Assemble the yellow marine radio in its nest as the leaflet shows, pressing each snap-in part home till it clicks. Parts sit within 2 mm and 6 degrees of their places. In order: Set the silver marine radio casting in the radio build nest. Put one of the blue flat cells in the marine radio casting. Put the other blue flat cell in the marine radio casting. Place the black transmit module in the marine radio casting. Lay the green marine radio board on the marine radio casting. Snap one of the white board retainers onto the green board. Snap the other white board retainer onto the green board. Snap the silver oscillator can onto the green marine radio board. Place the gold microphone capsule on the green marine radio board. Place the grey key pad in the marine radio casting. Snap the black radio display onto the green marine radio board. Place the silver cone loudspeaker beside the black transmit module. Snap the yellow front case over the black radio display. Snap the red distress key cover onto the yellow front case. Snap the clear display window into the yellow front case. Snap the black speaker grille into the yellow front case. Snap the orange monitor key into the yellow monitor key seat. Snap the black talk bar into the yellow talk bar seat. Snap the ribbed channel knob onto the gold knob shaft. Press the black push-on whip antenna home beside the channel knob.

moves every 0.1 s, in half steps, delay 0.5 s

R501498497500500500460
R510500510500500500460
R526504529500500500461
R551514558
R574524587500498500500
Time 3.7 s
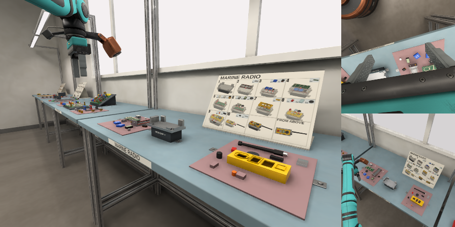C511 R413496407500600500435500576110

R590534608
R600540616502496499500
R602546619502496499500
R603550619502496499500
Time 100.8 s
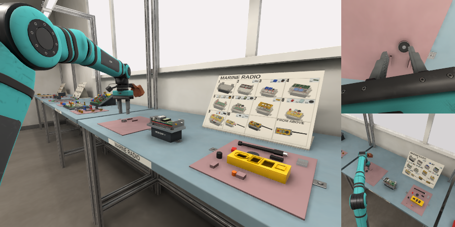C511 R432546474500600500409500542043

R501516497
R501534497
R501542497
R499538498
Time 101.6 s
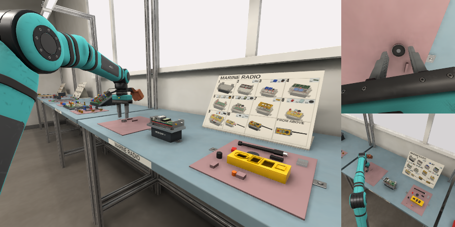C511 R431553476500600500410500543043

hold
hold
R501496497500500500476
hold
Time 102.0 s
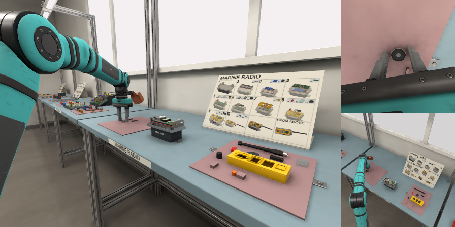C511 R430556475500600500410500543043

hold
hold
R501482497500502500500
R503458494500506500500
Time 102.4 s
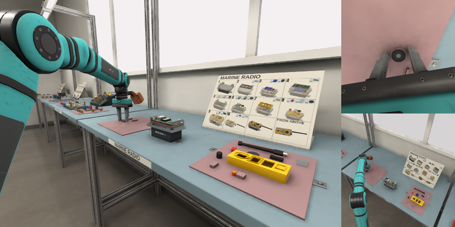C511 R430556475500600500410500543031

R519430478500522500500
R544408452500546500500
R571404426500568500500
R593416404500582500500
R605432393500590500500
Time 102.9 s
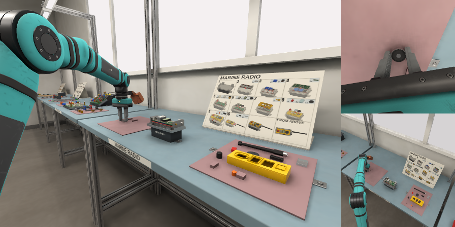C511 R431555475500600500410500543030

R612448384499594498500
R617460381499596498500
R618468379499596498500
R619472378499596498500
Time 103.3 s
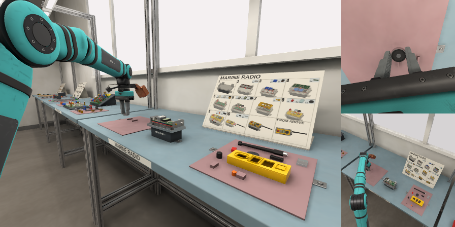C511 R439542467500600500425500567030

R620476375499596498500
R620480375499596498500
R620484375497596499500
R620486375497594499500
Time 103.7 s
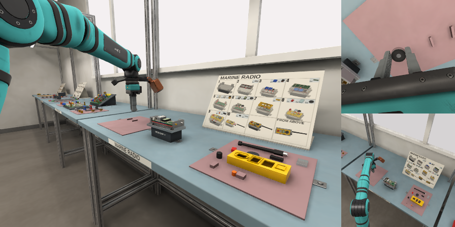C511 R455535450500600500466499594030

R621490377497590499500
R615494382499584498500
R604498391499574498500
R589502406499560498500
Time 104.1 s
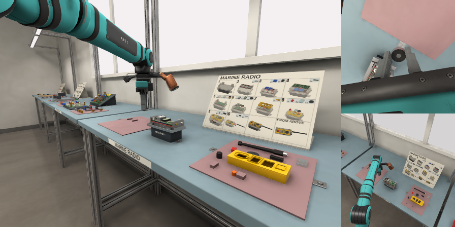C511 R473532432500600501515499599030

R572506425500542500500
R554512445500526500500
R535516464
R519514478
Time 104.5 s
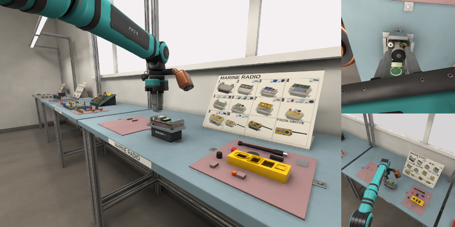C511 R490531415500600500556500583030

hold
hold
hold
hold
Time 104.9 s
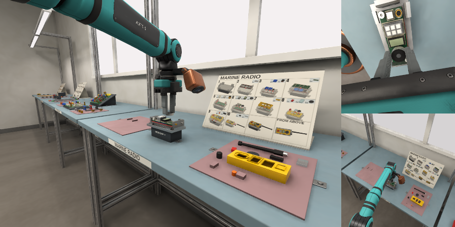C511 R500533405500600500571500571030

hold
hold
R499498498
hold
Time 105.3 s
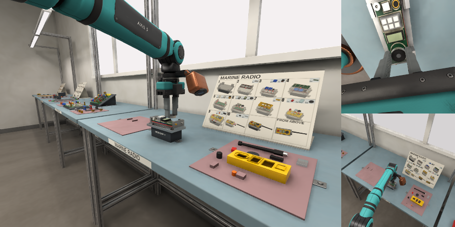C511 R501535404500600500571500570030

hold
R499510498
R498518497
R498524497
R498524497
R499520498
R499516498
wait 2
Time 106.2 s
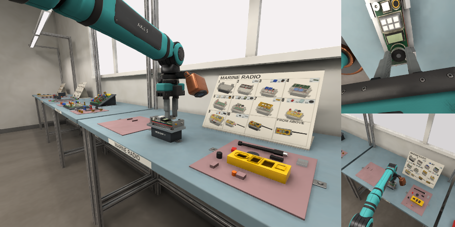C511 R501537404500600500571500570030

hold
R499500498500500500510
R499500498500500500506
hold
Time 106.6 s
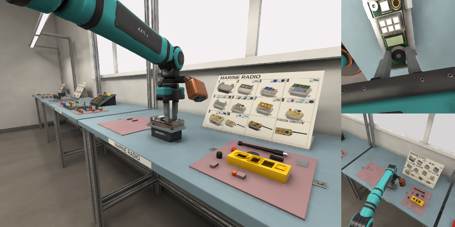C511 R500540404500600500571500570030

hold
R501494497
R501484497
R501472497
R498472497
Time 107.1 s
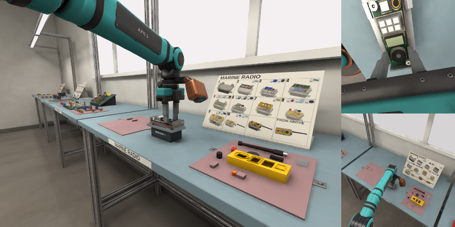C511 R500540404500600500571500570036

hold
R498490497
hold
hold
R505474493500500500534
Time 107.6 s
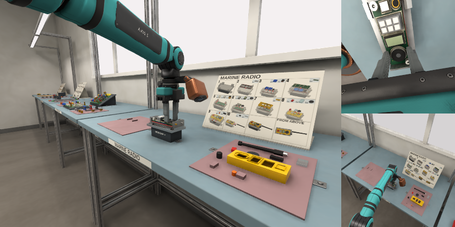C511 R501538404500600500571500570036

R515454482
R546450451
R577464417
R603486389
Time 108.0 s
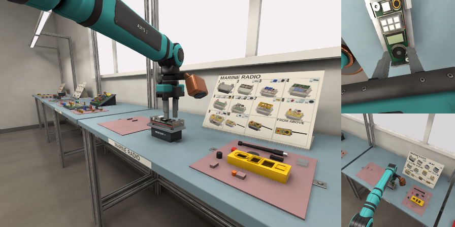C511 R500537404500600500571500570036

R617502377500502500500
R620510371
R622516370
R622522370
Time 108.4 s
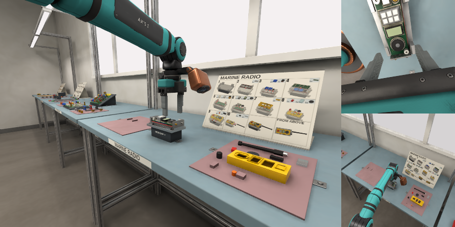C511 R505531399500600500571500570070

R622526370
R621532372
R617536374
R607542385
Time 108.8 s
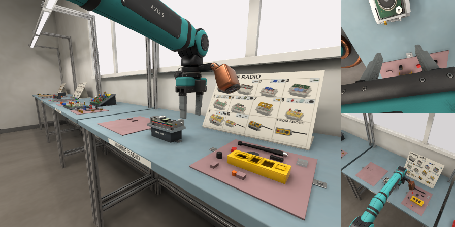C511 R522532381499600500572500570070

R594544399
R572546420
R553546443
R530542464
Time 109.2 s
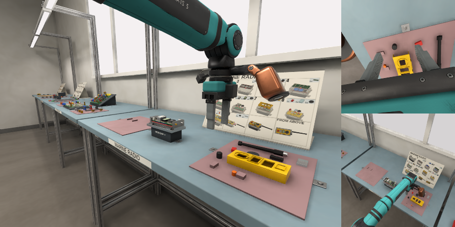C511 R540536362499600500572500570070

R514534480
R505522493
hold
hold
